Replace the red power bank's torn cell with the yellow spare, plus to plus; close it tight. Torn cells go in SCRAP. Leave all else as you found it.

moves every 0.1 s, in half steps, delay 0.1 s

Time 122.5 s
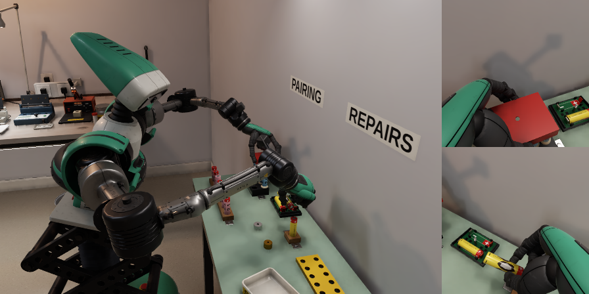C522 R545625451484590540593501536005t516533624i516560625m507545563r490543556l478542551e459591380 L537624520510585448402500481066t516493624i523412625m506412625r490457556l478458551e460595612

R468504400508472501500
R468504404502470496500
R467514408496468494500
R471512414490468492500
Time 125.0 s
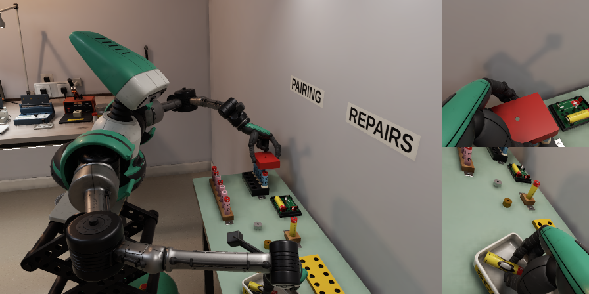C522 R526646394480597512551500586005t516533624i517560625m507545563r490543556l478542551e444597373 L537624520511585448402500481066t515493625i523412625m506412625r490457556l478458551e460594612

R498504499t501509497i501491497
Rt499500500i500499500
Rt500499500i500501500
Rt500499500i500502500
Rt500498500i500502500
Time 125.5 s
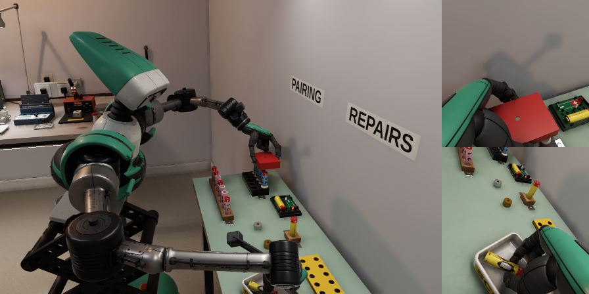C522 R526646394480597512551500586007t516531624i516561626m507545563r490543556l478542551e444597373 L537624520510585448402500481066t515493625i523412625m506412625r490457556l478458551e460594612

Rt500497500i500503500
hold
Rt500497500i500503500
R500494500t500497500
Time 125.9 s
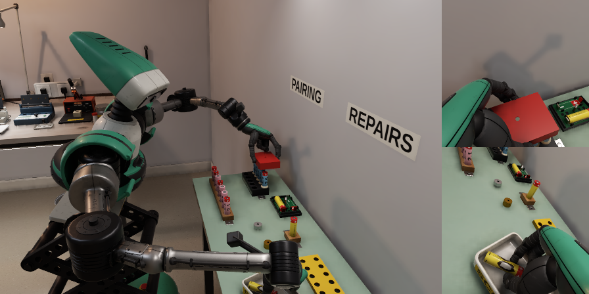C522 R526646394480597512551500586009t516530624i517562625m507545563r490543556l478542551e444597373 L537624520510585448402500481066t515493625i523412625m506412625r490457556l478458551e460594612

R500476500t500497500i499503500
R499452502499500497500t499499500m500499503r500499502l500499501
R500434506497500497500m500499506r500497503l500500503
R502432520493502491500t499501501r500498506l500499503
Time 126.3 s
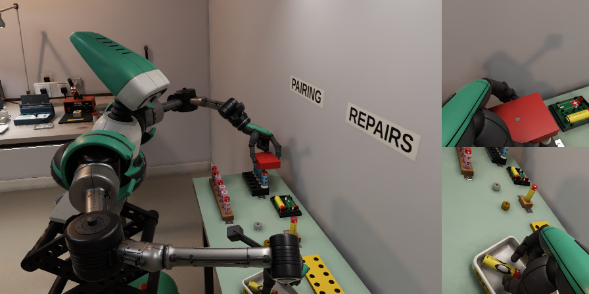C522 R527641394481597512551500586013t516527624i516565625m507545563r490543556l478542551e444597373 L537624520510585448402500481066t515493625i523412625m506412625r490457556l478458551e460594612

R508444542485504483500m499501505r500499504l501498506
R511458557480506476500m499501504r500500503
R513472562479506472500m500500502r500500502l500500503
R513480562479506472500m500500502r500500502l500500502
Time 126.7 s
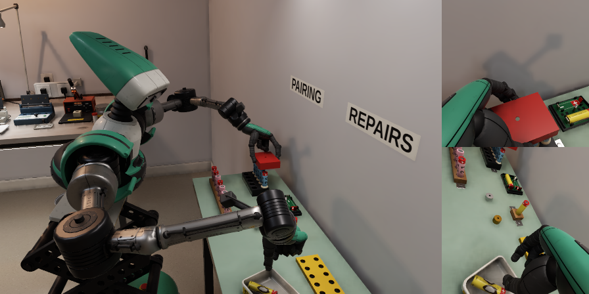C522 R529629402492600502553502585012t515528625i516566625m506545570r490541561l478539557e441595372 L537624520510585448402500481066t515493625i523412625m506412625r490457556l478458551e460594612

R513484562481508473500i499500500m500500502r500500502
R513486562481508473500r500500502
R513488562479506472500m500500502r500500502l501500501
R515492563477506471500r500500502
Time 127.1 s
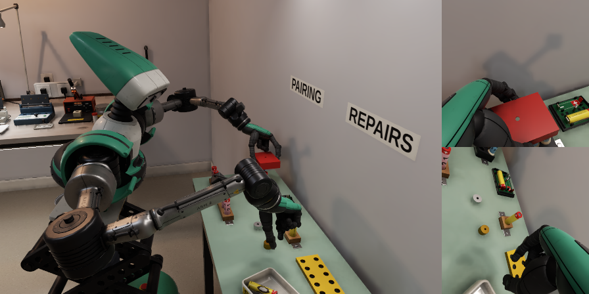C522 R532625415513598487558503581012t515528625i515566625m506544572r490541564l478539559e438594372 L537624520510585448402500481066t515493625i523412625m506412625r490457556l478458551e460594612

R516496561479508472500m500499501
R514498560479508472500m500499501
R514502560479506472500
R516506561477506471500e538498512
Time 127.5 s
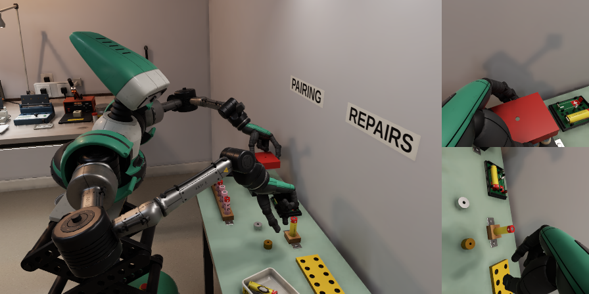C522 R536624428532590470563504578012t515528625i515566625m506544574r490541566l479539560e442594373 L537624520510585448402500481066t515493625i523412625m506412625r490457556l478458551e460594612

R516508561477506471500
R516506561477506471500
R516508561479506472500
R514506556483506473500
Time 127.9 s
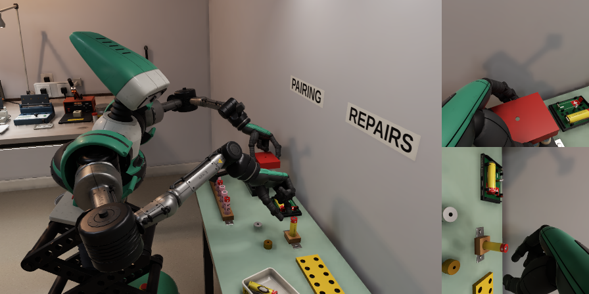C522 R540625441548575455567503575012t515528625i515566625m506543574r490541566l479539560e452595376 L537624520510585448402500481066t515493625i523412625m506412625r490457556l478458551e460594612

R510504543485506479500
R504502526490502487500
R502500510496500494500
hold
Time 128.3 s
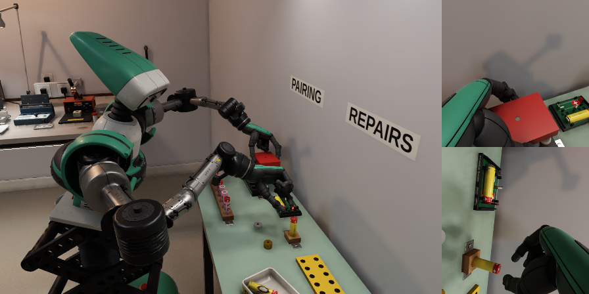C522 R543625450556562446569500572012t515528625i515566625m506543574r490541566l479539560e463597382 L537624520510585448402500481066t515493625i523412625m506412625r490457556l478458551e460594612

hold
hold
hold
R503508497t500496500i500503500
R507518494
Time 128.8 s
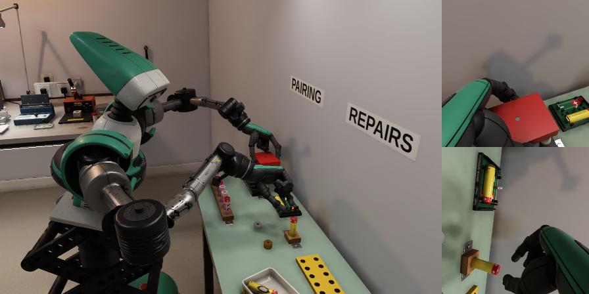C522 R543626450557562446569500572012t515528625i515566625m506543574r490541566l479539560e463597382 L537624520510585448402500481066t515493625i523412625m506412625r490457556l478458551e460594612

R508530490t500496500i500503500
R512534488
R512532488
R511528489e498502499
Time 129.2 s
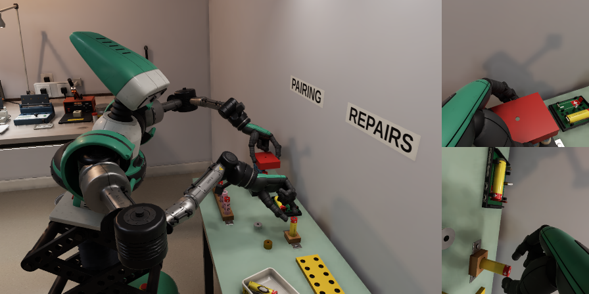C522 R545632448557562446569500572018t515524625i515569625m506543574r490541566l479539560e462599382 L537624520510585448402500481066t515493625i523412625m506412625r490457556l478458551e460594612

R508526490
R508522492
hold
R501502498
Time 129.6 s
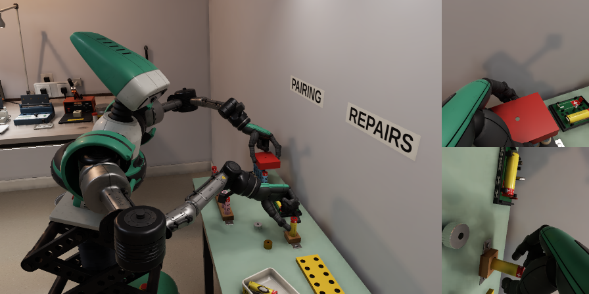C522 R547638446557562446569500572018t515524625i515570625m506543574r490541566l479539560e461600382 L537624520510585448402500481066t515493625i523412625m506412625r490457556l478458551e460594612

Lt500481498
hold
Rt500504500i500498500
R500498500t500507500i500496500
R500496500
